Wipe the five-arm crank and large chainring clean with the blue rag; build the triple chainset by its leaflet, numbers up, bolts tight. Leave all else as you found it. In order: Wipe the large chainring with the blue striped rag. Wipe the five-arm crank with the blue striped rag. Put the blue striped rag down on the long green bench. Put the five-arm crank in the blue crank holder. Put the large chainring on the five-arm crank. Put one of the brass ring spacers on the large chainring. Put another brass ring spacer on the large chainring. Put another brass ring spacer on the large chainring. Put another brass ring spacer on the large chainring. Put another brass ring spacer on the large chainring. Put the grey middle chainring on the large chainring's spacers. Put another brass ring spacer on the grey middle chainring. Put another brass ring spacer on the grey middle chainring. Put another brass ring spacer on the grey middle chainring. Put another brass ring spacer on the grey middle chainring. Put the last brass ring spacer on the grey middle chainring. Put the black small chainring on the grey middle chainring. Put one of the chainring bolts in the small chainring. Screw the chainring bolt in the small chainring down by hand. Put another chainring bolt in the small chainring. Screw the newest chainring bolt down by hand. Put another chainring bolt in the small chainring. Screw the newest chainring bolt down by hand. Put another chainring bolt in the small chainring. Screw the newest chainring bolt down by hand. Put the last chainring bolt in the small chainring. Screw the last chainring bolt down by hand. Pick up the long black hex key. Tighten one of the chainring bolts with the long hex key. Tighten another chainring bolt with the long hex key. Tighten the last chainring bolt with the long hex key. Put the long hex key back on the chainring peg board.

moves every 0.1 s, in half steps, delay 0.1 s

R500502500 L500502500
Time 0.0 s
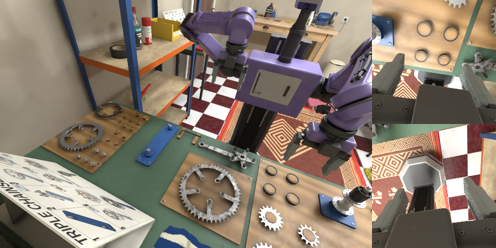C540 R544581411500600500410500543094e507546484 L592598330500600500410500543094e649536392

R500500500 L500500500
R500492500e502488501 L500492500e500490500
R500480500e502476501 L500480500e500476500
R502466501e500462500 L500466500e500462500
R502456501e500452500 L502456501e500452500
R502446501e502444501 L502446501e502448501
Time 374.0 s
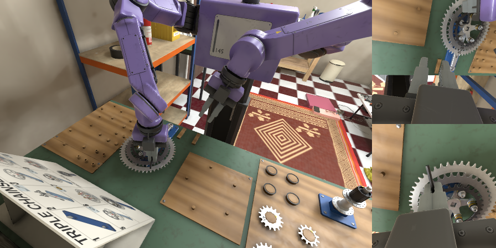C540 R478616343500600500400500507004e460516409 L518582359466594499413468538021e618499348

R498504499502510501500
hold
hold
R501504498500502500500
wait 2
R491504501500526500500
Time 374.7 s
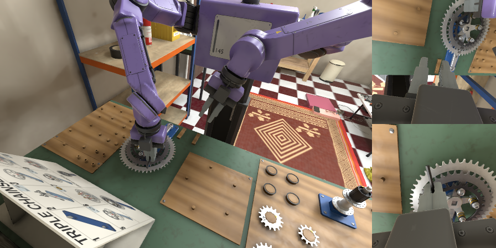C540 R477616343500600500401500513004e460516409 L518582359466594499413468538021e618499348

R481504505500550500500
R473504508500568500500
R470504513502574501500e483484519
R471504518502574501500e483484519
R471504522502576501500e482482521
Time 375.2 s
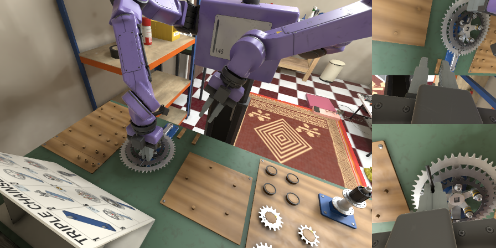C540 R474616344501600499410501543004e460514410 L519582359465594499413468538021e618499348

R473504528502576501500e487476521
R476504531504576502500e490476519
R479504534504574502500e492474518
R484506539504574502500e494472519
R488506543504576502500e498468519
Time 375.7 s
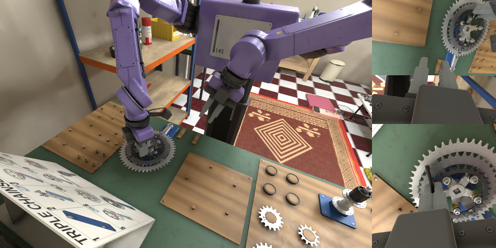C540 R469615348501600499445502583004e459509412 L519582359466594499413468538021e618499348

R492506544504576502500e502468516
R497506547504576502500e505470515
R504506547504572502500e505472513
R507506540504552502500e502480512
R506506531e494492508
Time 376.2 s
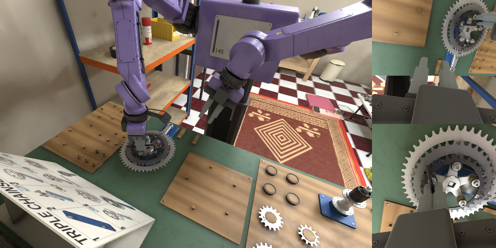C540 R467616354500600498495502600005e462501414 L518583358466594500413468538021e618499348

hold
hold
hold
R507504503506486501500
R505504487506472501500
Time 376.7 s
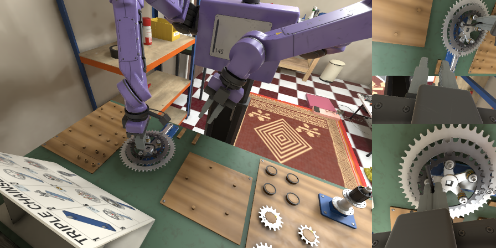C540 R467616355500600497506503600004e464500414 L518583358466594500413468538021e618498348

R506502485504470500500
R504498486501478498500
R499486487501474498500
R495478485500460500500
R490480483500430500500 L505502498
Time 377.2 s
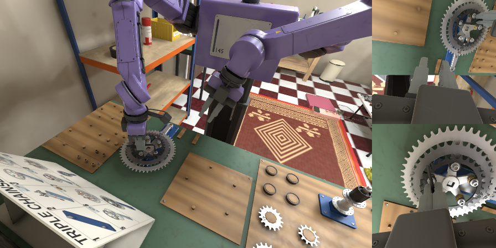C540 R467614353500600500486500599004e463503413 L518582359466594499413468538021e617498348

R486488481500406500500e450534525
R484498482500388500500e445544527 L503502499
R487502486500382500500e448546526
R491502492499382502500e454538526
R499502497499382502500e458534528
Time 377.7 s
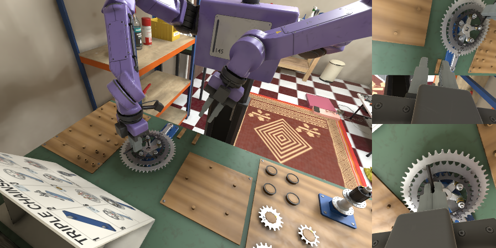C540 R464612350501600500423500564004e456509416 L518582359466594499413468538021e618499348

R502500505499382502500
R506502511500382500500
R507506518500388500500e458526537
R506510522500398500500e460524537
R504508517500432500500e467520532
